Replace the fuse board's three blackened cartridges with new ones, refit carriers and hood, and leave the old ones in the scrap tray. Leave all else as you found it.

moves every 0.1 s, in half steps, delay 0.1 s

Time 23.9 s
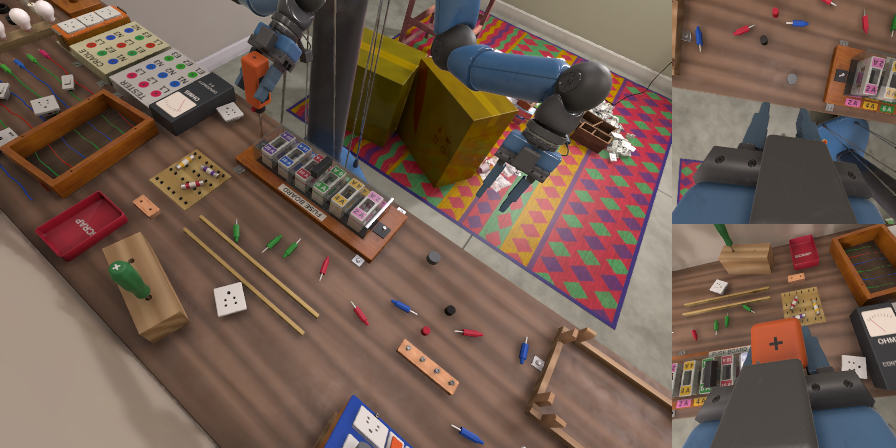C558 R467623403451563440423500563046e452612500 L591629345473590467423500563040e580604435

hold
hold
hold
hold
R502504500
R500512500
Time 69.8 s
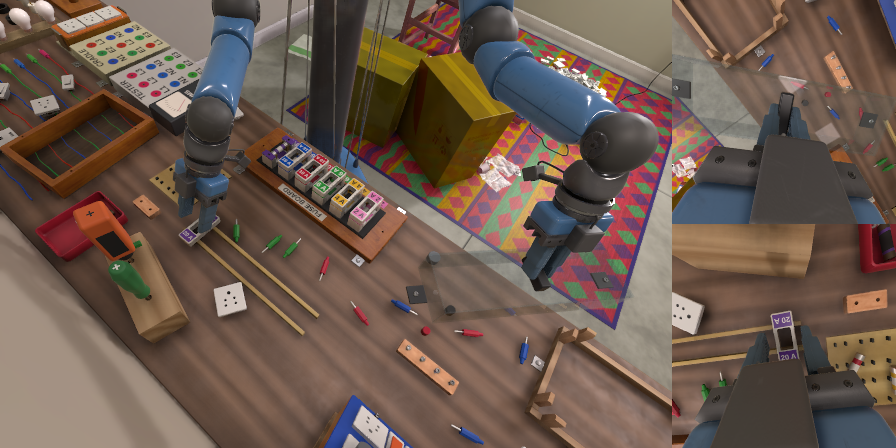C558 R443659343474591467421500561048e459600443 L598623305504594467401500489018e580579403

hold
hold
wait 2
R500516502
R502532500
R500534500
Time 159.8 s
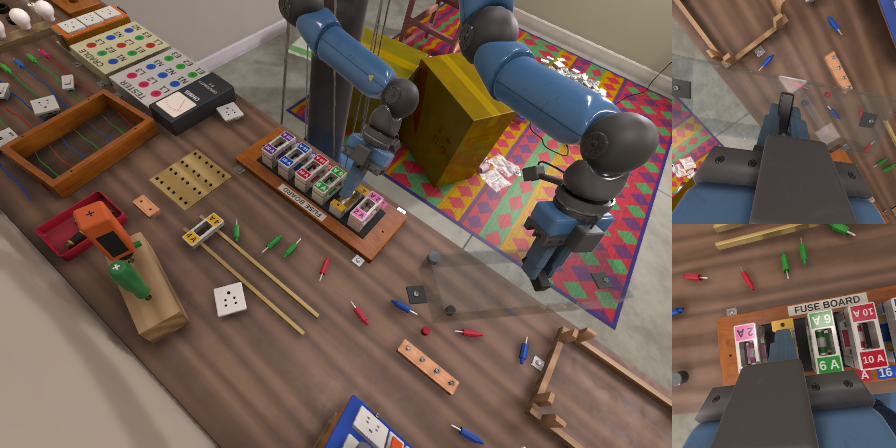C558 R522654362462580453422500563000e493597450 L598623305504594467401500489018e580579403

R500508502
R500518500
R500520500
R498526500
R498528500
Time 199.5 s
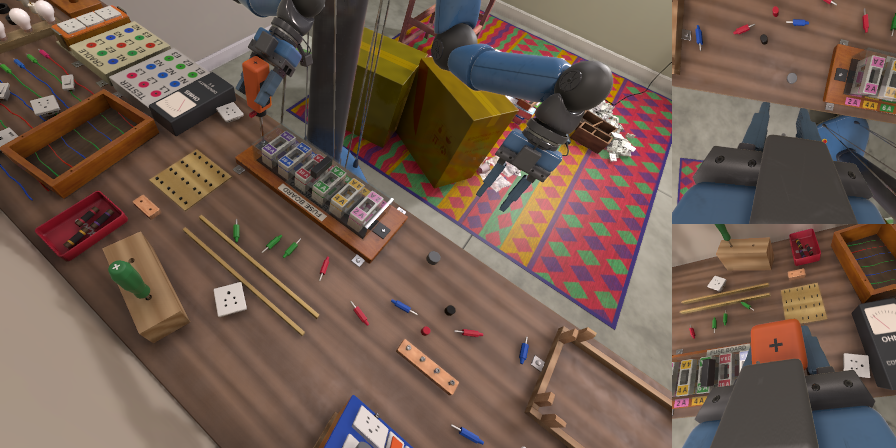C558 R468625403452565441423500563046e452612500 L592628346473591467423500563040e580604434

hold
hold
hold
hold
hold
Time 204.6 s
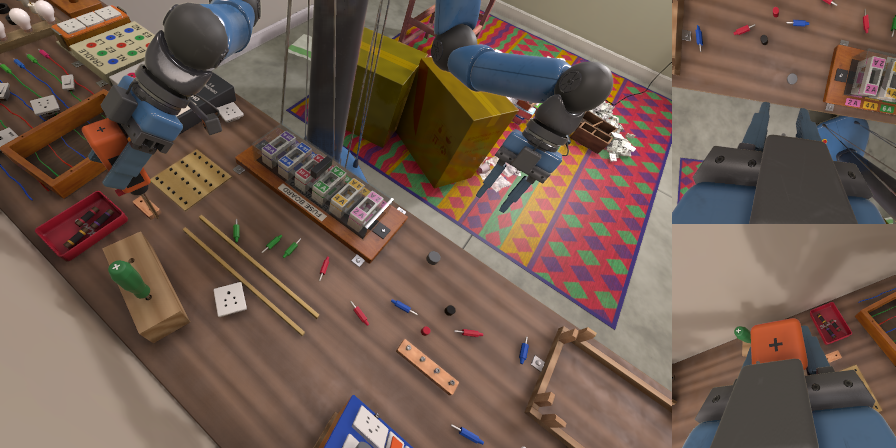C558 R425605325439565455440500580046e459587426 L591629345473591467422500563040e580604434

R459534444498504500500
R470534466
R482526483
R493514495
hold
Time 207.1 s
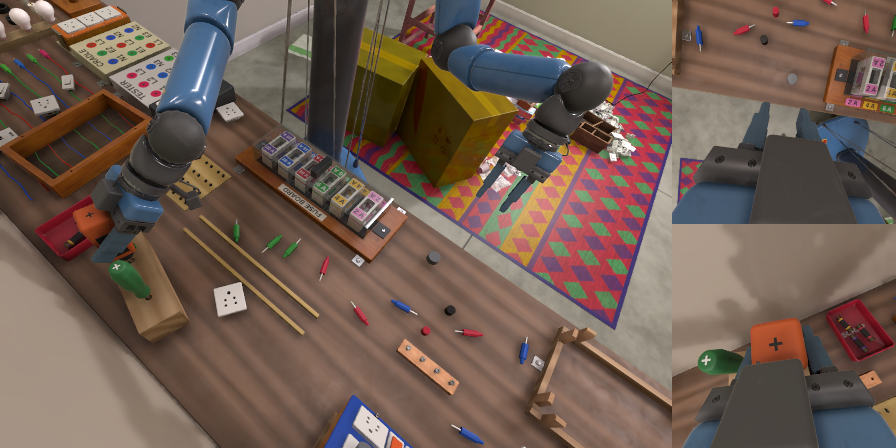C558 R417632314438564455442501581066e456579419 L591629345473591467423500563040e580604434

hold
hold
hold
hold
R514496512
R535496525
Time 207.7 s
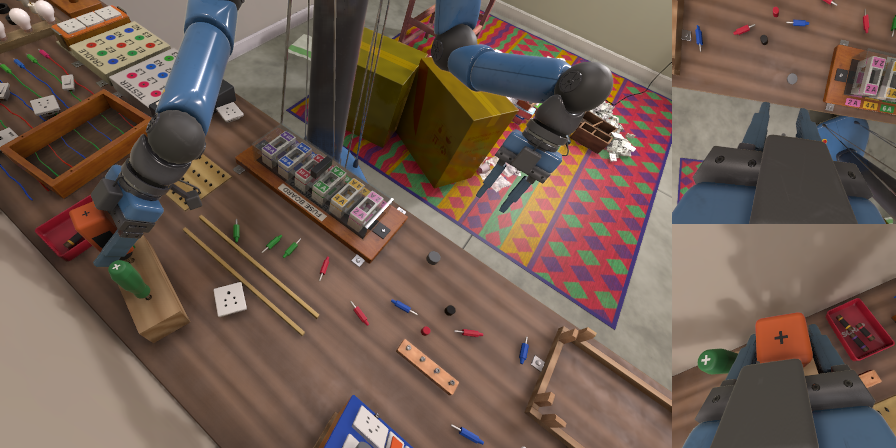C558 R417632314438565455442501581068e457580420 L591629345473591467423500563040e580604434

R557496542
R571492552
R577488557
R577484555
R569482552
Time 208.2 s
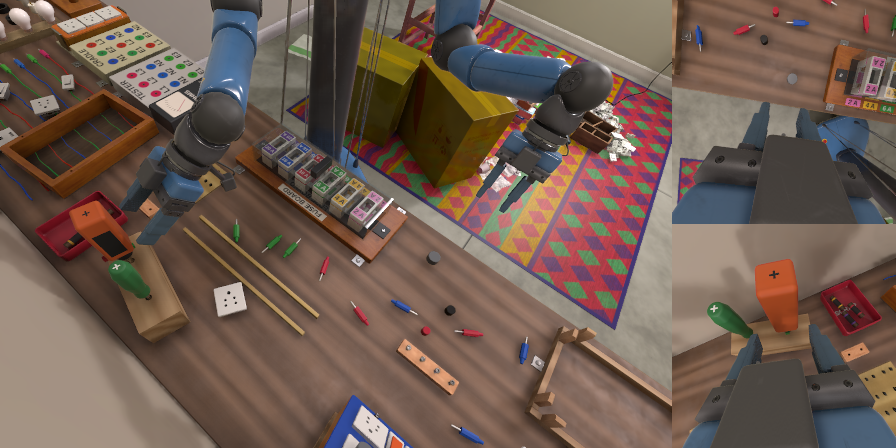C558 R434630327438565455442501581068e465594434 L591629345473591467423500563040e580604434

R558480544
R542484530
R528490518
R513496510
R503498505
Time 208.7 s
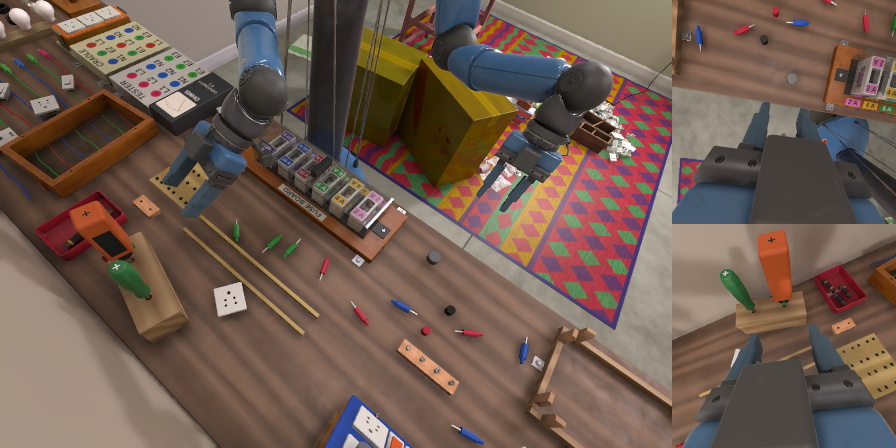C558 R447626336438564455442501581068e468598440 L591629345473591467423500563040e580604434

hold
hold
hold
hold
hold
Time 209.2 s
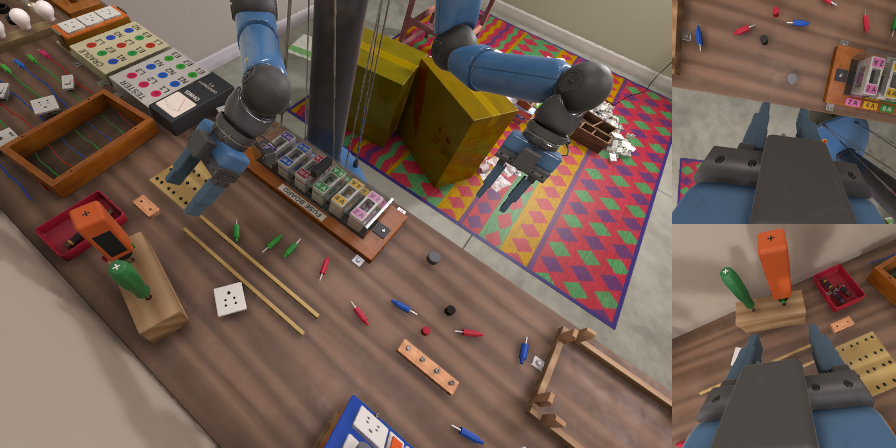C558 R447626336438565455442501581068e468598440 L591629345473591467423500563040e580604434

hold
hold
hold
hold
hold
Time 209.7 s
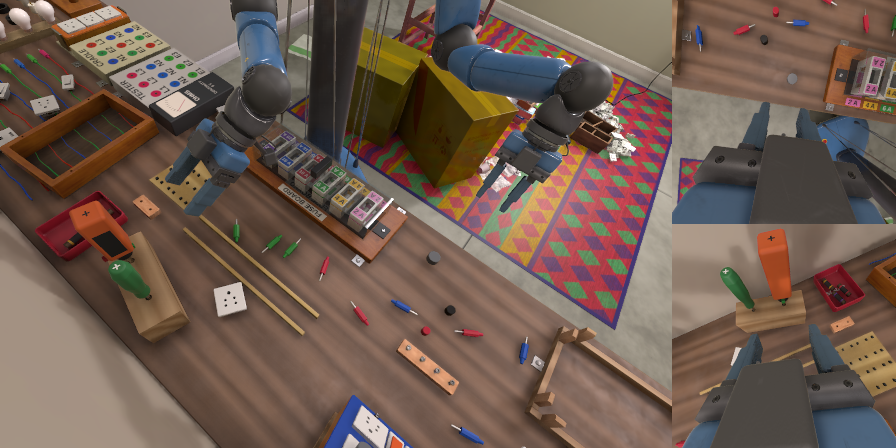C558 R447626336438565455442501581068e468598440 L591629345473591467423500563040e580604434

done
